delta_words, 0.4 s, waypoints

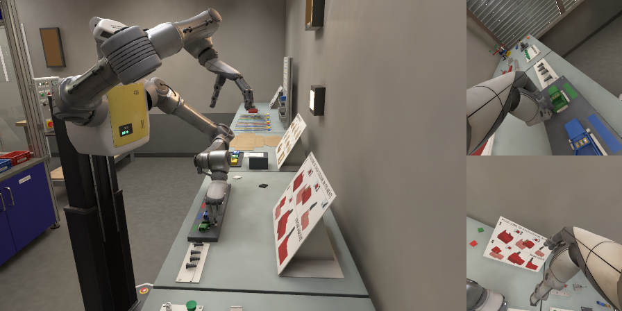R -12 141 1013, 0 100 0, 95 0 -32, 104, tips 9 -10 133, 25 112 135, 7 113 135, -11 113 131. L -91 579 1047, -1 100 -4, 12 4 99, 0, tips 17 -40 134, 17 -62 135, 7 -49 68, -12 -46 60. Base. Camera 1475, -1 30 95, 100 3 0

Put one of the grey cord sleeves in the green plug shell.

R right 0 L down 7 tipaway 0t499492498i501506498m500500500r500500500 B500500500
